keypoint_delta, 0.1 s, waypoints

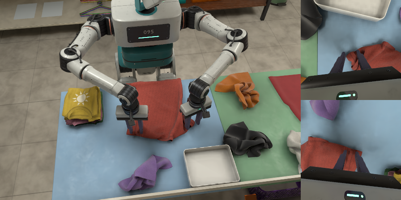R -73 1094 648, 7 100 0, -100 7 5, 35. L 183 1098 682, 1 100 0, -89 1 -45, 46. Base. Camera 1115, -1 80 60, 100 1 0

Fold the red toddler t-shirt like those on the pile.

R500501500496500500505499499 L499500500
